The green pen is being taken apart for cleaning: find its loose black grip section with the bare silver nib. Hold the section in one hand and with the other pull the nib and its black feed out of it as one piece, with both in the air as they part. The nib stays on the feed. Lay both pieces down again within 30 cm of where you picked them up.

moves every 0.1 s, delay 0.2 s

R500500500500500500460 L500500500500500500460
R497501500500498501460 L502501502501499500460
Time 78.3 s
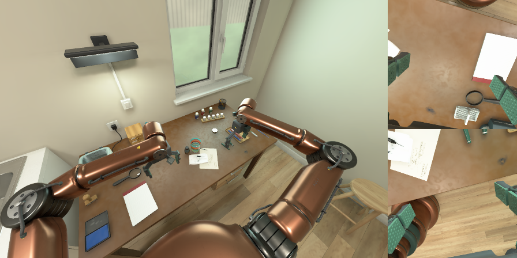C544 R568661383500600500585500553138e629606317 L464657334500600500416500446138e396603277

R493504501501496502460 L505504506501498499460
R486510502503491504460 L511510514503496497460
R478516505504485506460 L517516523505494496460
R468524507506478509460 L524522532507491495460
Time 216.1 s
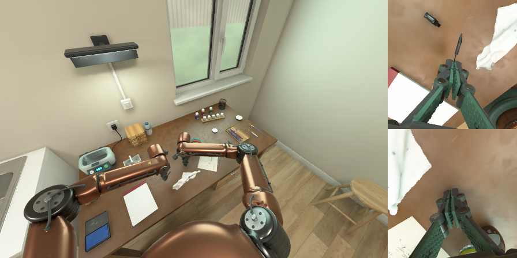C544 R487715376499600500413500550000e573649351 L455701343500600500587500450000e396614278

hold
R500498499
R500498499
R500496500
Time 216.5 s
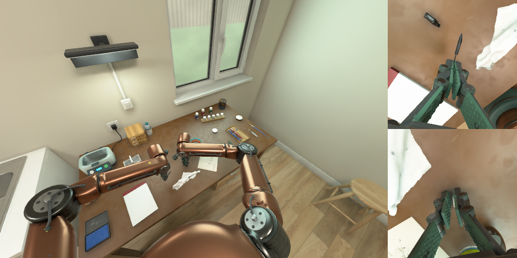C544 R487715376500600500413500550013e573649351 L455701343500600500587500450000e396614278

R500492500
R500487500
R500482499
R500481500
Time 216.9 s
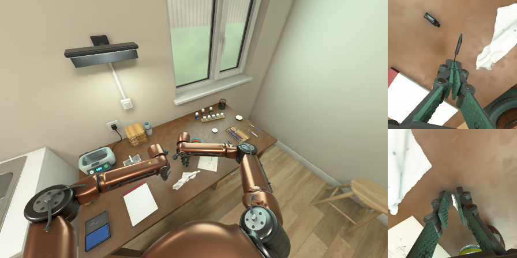C544 R487714376500600500413500550016e573648352 L455701343500600500587500450000e396614278

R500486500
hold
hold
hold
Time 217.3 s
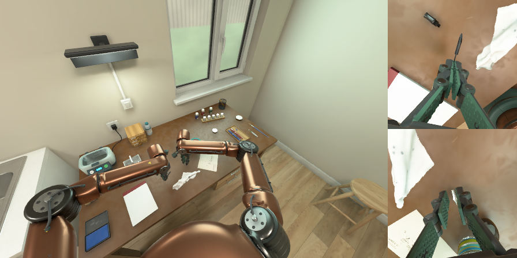C544 R487708376500600500413500550016e573646353 L455701343500600500587500450000e396614278

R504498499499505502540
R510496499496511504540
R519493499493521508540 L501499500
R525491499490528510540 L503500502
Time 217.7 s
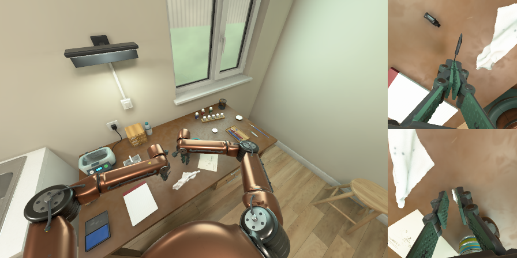C544 R488707376498600498416499554024e575646352 L455701343500600500587500450000e396614278

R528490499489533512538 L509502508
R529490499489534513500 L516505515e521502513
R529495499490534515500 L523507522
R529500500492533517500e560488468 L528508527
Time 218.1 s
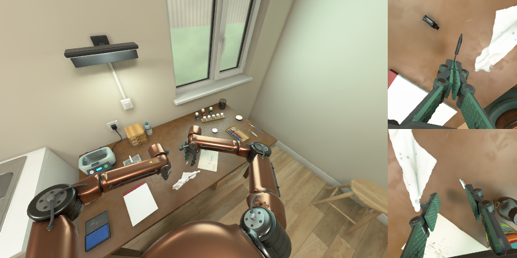C544 R497704376482598490443498582059e592644347 L458702345500600500587500450000e400615281

R528506500493532519500 L531509529
R527507500494531520500 L531510530
R524507500495528519500 L530509530
R521506500497523516500 L530509529
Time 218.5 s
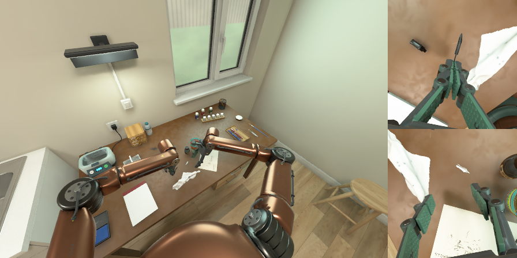C544 R507705376456590494482498598070e613640334 L468705356500600499587499450000e414619288

R513504500498515510500 L530509528
R506502500499508505500 L528510527
R501500500 L521511521501501500500
L513511513
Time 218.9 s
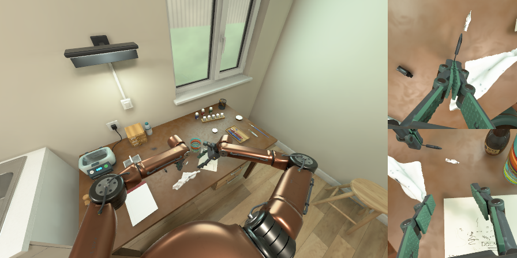C544 R513707376443582502504500600070e623636325 L478708365500600499587499450001e427623292

L505511506
L501510502e505503500
L500509501501500500500
L500506500
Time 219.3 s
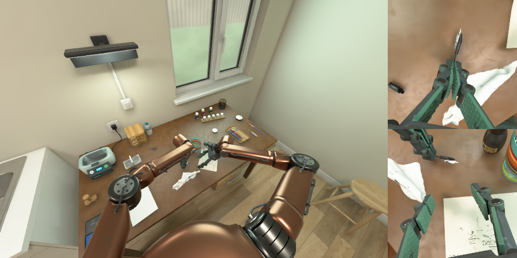C544 R513707376443582503505500600070e624636324 L483713370500600499586500449000e440627293

L500503500
R500500499
hold
hold
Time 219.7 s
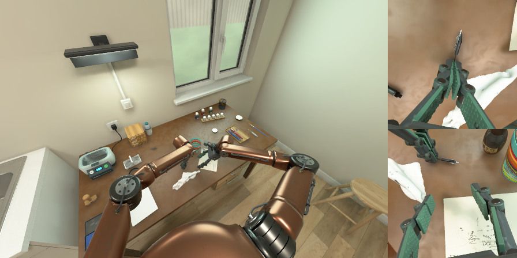C544 R513707376443582503505500600070e624636324 L483714370500600500586500449000e440628293

hold
hold
hold
hold
L499499499
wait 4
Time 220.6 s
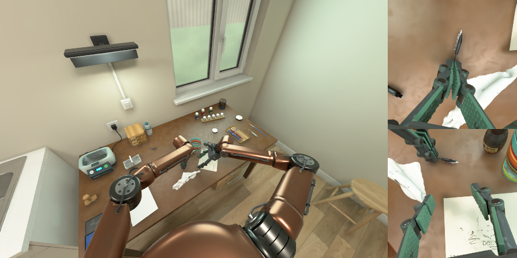C544 R513707376443582503505500600070e624636324 L482714370500600500586500450001e440628293

L500500500500501500500
L499501501501502499500
hold
L499502500
hold
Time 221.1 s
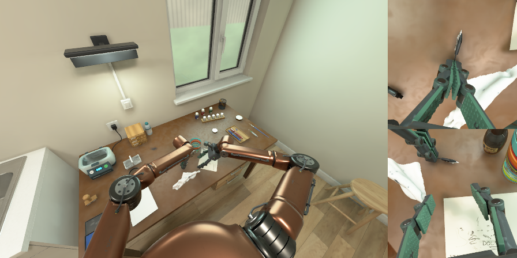C544 R513707376443582503505500600070e624636324 L482715370500600501585500448001e439628293

L500502499
hold
hold
L500501500
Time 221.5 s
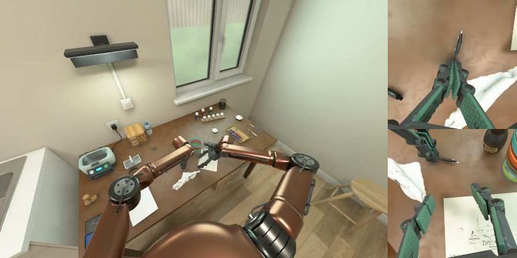C544 R513707376443582503505500600070e624636324 L482715370501600501585500448001e439628293

hold
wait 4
L500499499
hold
L500498500
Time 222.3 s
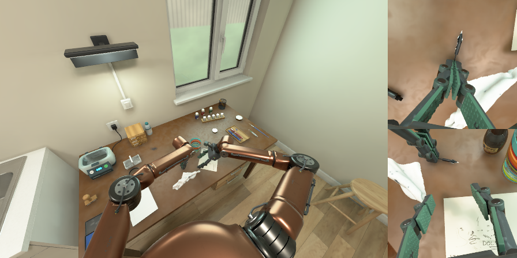C544 R513707376443582503505500600070e624636324 L482716370501600501585500448000e439629293

L500497500
hold
hold
hold
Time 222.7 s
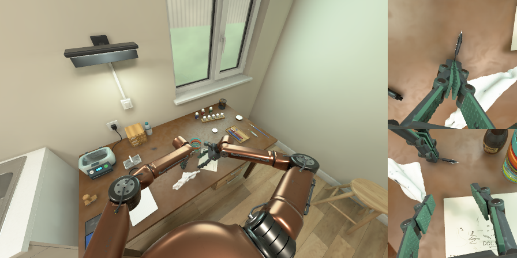C544 R513707376443582503505500600070e624636324 L482715370501600501585500448001e439628293

L499501499501499500500
L499502499502499499500
L500503499
L499502500
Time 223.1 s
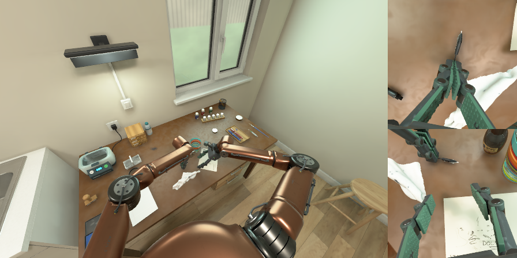C544 R513707376443582503505500600070e624636324 L482715370501600502586500449001e438628293

hold
hold
hold
hold
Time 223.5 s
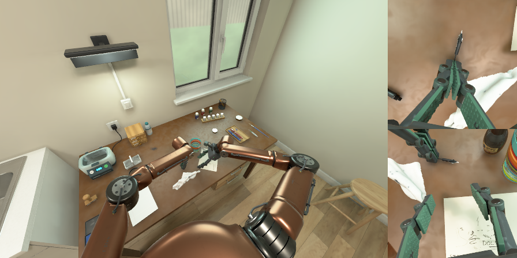C544 R513707376443582503505500600070e624636324 L482716370502600502586500449000e437628293

L501502499
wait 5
L502502499
hold
hold
hold
hold
L500499500497500501500
L500498501495500502500
L500498501496500503500
